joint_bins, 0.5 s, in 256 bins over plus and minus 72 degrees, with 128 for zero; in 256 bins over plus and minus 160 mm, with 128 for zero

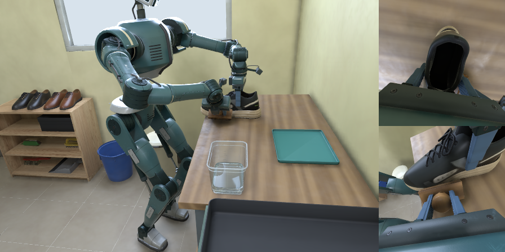R joints 69 38 -91 102 -75 49 -50, 392 -3 51, -16 67 -72, 98 19 -4, 37. L joints 69 29 -75 100 -107 98 79, 447 100 76, 0 1 -100, 21 -98 -1, 70. Torso joints 373. Base. Camera 853 -1054 517, -46 78 -42, 87 48 -7

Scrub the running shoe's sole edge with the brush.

129 140 120 152 115 118 144 0 128 129 128 128 128 128 130 141 128 128 128 128
